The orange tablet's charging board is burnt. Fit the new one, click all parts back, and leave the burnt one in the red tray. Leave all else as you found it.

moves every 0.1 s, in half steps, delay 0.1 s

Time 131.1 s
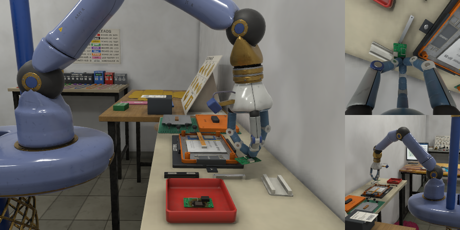C513 R540550383513599500504499600001t500491645i509505644m495503645e466450416

R426506572501492503500t500497501i504502502m501499502e441464531
R441514557t500501500i499500500m501500500
R469524532t500501500i499500500m501500500
R491520508t500505500i495497500m502499500
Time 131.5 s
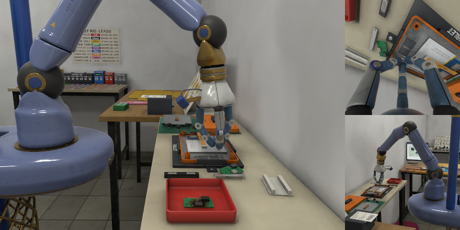C513 R526552396512599501500499600005t500489646i512507647m495503647e457444421

Rt500505500
Rt500505500i496497500
Rt500505499i495497499
R501494498t500502499i498499499m503497498
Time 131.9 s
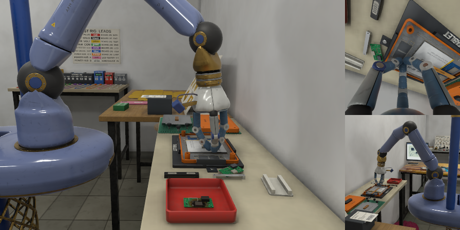C513 R526554396512599502500498600001t500492647i509505647m495504648e457445421

R501484496t500505497i494497497m506495496
R513484479499500504500
R529492457498500512500
R540502444497500516500t500505498
